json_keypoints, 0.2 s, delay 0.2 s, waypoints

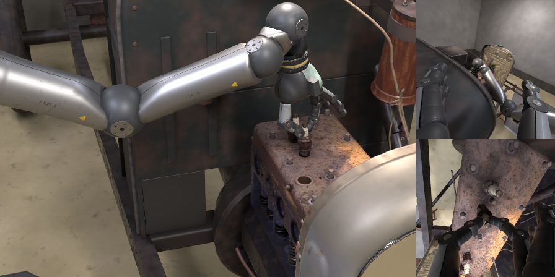R 739 -258 113, 21 1 -98, 91 37 20, 6, tips 0 -12 143, 23 86 141, 0 12 146, -23 86 141. L 465 35 485, 54 -84 -11, -82 -55 16, 126, tips 0 76 145, 23 -74 147, 0 -74 147, -23 -74 147. Camera 291 -1276 782, 20 82 -53, 97 -25 -1
{"right": {"points": [713.8, -259.0, 230.4, 727.1, -263.0, 110.4, 750.9, -253.2, 115.6], "thumb": [0.0, -12.0, 143.5], "index": [23.0, 85.8, 140.7], "middle": [0.0, 12.0, 146.1], "ring": [-23.0, 85.7, 141.2]}, "left": {"points": [400.4, 135.5, 497.3, 404.6, -5.0, 496.6, 524.6, 74.8, 472.6], "thumb": [0.0, 75.8, 144.9], "index": [23.0, -74.1, 146.5], "middle": [0.0, -74.1, 146.5], "ring": [-23.0, -74.1, 146.5]}}

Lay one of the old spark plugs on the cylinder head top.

{"right": {"points": [713.6, -261.0, 234.4, 732.9, -268.5, 115.8, 744.0, -252.0, 118.3], "thumb": [0.0, 13.0, 129.9], "index": [23.0, 78.1, 144.9], "middle": [0.0, -28.0, 119.1], "ring": [-23.0, 79.2, 144.7]}, "left": {"points": [401.5, 134.6, 496.9, 405.7, -5.8, 496.0, 525.7, 74.0, 472.1]}}
